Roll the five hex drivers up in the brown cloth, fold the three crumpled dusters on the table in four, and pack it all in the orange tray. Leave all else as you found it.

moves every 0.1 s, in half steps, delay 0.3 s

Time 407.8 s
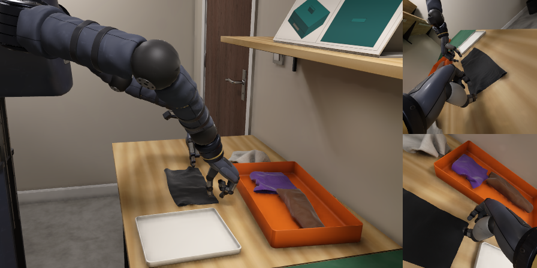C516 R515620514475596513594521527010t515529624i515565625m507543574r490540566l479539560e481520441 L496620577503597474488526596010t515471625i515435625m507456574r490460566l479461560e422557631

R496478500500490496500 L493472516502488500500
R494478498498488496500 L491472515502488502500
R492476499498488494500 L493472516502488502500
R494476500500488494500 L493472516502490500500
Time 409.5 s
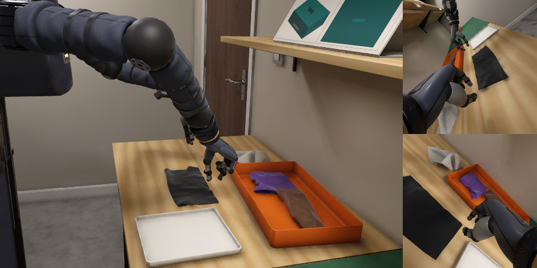C516 R513607512484598507587511548010t515529624i515565625m507543574r490540566l479539560e479511434 L492604587508598480467521592010t515471625i515435625m507456574r490460566l479461560e411548646

R493500514498486498500
R489500517498480498500e503506508
R484500523498474498500e504502506
R482502525500470498500e505502510 L500500500
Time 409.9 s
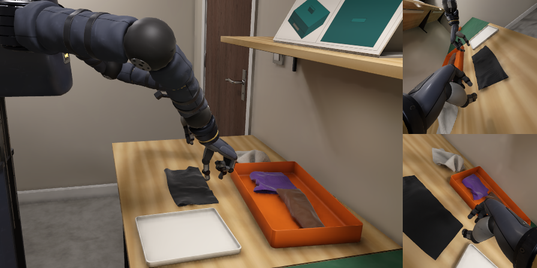C516 R512607514485599506584509554018t515523624i515570626m507543574r490540566l479539560e479510435 L492604587508598480467521592010t515471625i515435625m507456574r490460566l479461560e411548646

R482502529500468496500e509502519
R484500529498468496500e510498523
R482502529498468496500e510496523
R482500529500468496500e509500521
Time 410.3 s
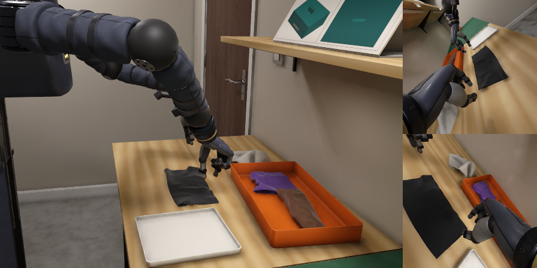C516 R509607519487599502571508570018t515523624i515570626m507543574r490540566l479539560e481511438 L492604587508598480467521592010t515471625i515435625m507456574r490460566l479461560e411548646

R482500529498468496500e509500521
R482500529498468496500e509498521
R482502529498468498500e508502523
R482504527500468498500e507508521
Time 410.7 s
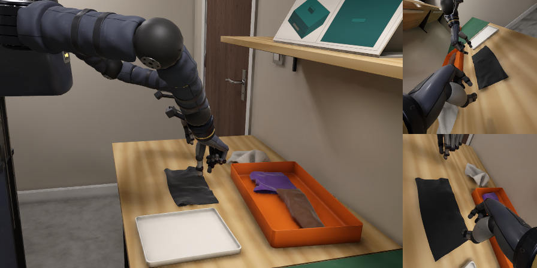C516 R505607525490599498552507585018t515523624i515570626m507543574r490540566l479539560e483511443 L492604587508598480467521592010t515471625i515435625m507456574r490460566l479461560e411548645

R482506527500468496500e505512516
R482508525500468496500e503520514
R480512523502466496500
R479514521504466496500
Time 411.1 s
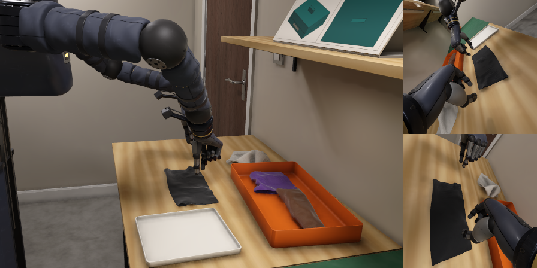C516 R501608531493600495531507595018t515523624i515570626m507543574r490540566l479539560e484512447 L492604587508598480467521592010t515471625i515435625m507456574r490460566l479461560e411548645

R481518521504468496500
R481518521504468496500
R481518519502468496500
R481518519502466496500
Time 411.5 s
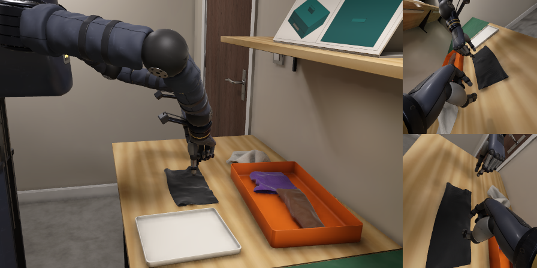C516 R497611536496600496507504600018t515523624i515570626m507543574r490540566l479539560e484518450 L492604587508598480467521592010t515471625i515435625m507456574r490460566l479461560e411548646

R481520519504468496500
R485524513504476498500
R489526509502484498500
R496524506500490498500
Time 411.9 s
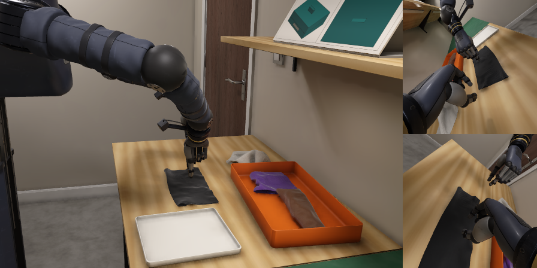C516 R493615540500600498483502599018t515523624i515570626m507543574r490540566l479539560e483526452 L492604587508598480467521592010t515471625i515435625m507456574r490460566l479461560e411549646

R498522502
R500518500e499506508
R502510500
R502504500
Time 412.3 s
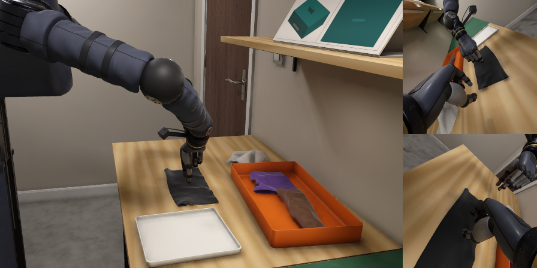C516 R492621541501600498475502597018t515523624i515570626m507543574r490540566l479539560e482531454 L492604587508598480467521592010t515471625i515435625m507456574r490460566l479461560e411549646

hold
hold
hold
R498502498
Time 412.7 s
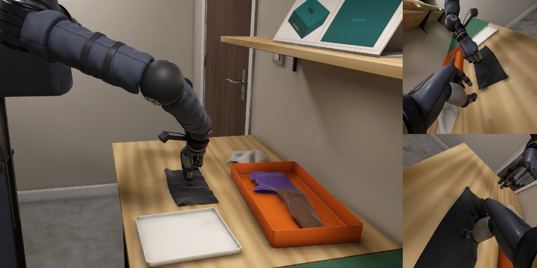C516 R492622542501600499475501597018t515523624i515570626m507543574r490540566l479539560e482532455 L492604587508598480467521592010t515471625i515435625m507456574r490460566l479461560e411548645

R498506498
R500510498
R500510500
R500510500
R500508500
hold
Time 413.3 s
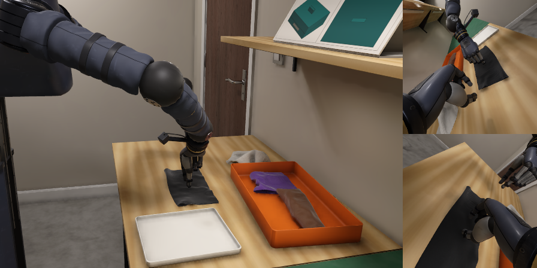C516 R492624541501600499475502597018t515523624i515570626m507543574r490540566l479539560e482533455 L492604587508598480467521592010t515471625i515435625m507456574r490460566l479461560e411548645

hold
Rt500505500i500496500
Rt500506500
Rt500506500i500495500
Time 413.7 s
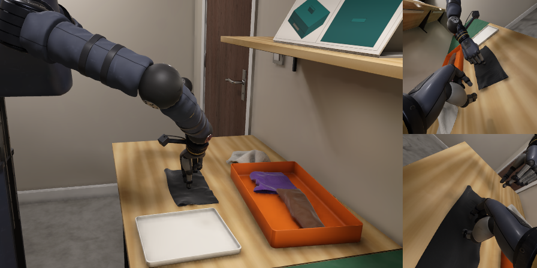C516 R492624541501600499475501597018t515523624i515570625m507543574r490540566l479539560e481534455 L492604587508598480467521592010t515471625i515435625m507456574r490460566l479461560e411548645

R500504498t500505500i500495500
Rt500505500i500495500
Rt500505500i500494500
Rt500505500i501493500
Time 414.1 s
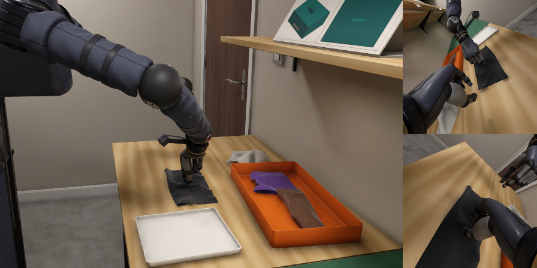C516 R492624542501600499475501597010t515529625i515566626m507543574r490540566l479539560e481534456 L492604587508598480467521592010t515471625i515435625m507456574r490460566l479461560e411548645

Rt500505500i501493500
Rt500505500i501492500
Rt500505499i501492499
Rt500505500i501491499
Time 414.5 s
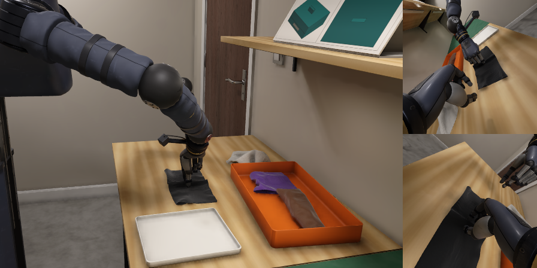C516 R492624542501600499475501597002t515535625i515561626m507543574r490540566l479539560e481534456 L492604587508598480467521592010t515471625i515435625m507456574r490460566l479461560e411548645

Rt500505500i501491499
Rt500505500i501493498
Rt500505499i500496499
Rt501513495i502486495m500501499r500500499l500500499
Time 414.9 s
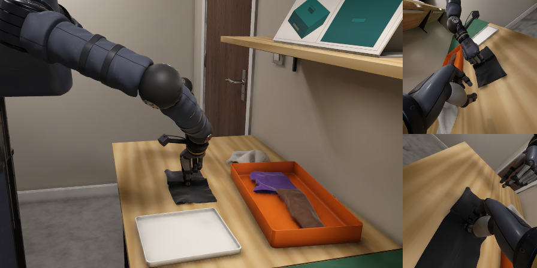C516 R492624542501600499475501597000t515539625i516554626m507543574r490540566l479539560e481533456 L492604587508598480467521592010t515471625i515435625m507456574r490460566l479461560e411548645

Rt503523490i505475489m500500497r500500497l500500497
Rt504531485i507468484l501500497
Ri506469484m500500497r500500497
Rm500500497r500500497l501501498
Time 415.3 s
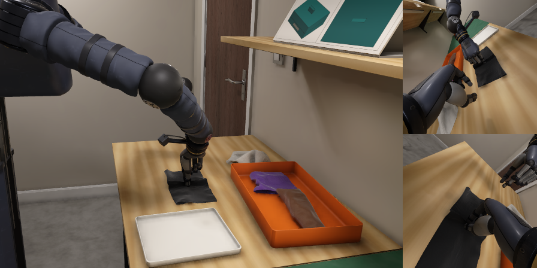C516 R492624541501600499475501597000t515539625i516554626m507544573r490540565l479539559e481533456 L492604587508598480467521592010t515471625i515435625m507456574r490460566l479461560e411548645

Rm500500497l500500498
Rm500500497r500500497l500500498
Rm500500497r500500497l500500498
Rt503530486i505470485m500500497l500501498
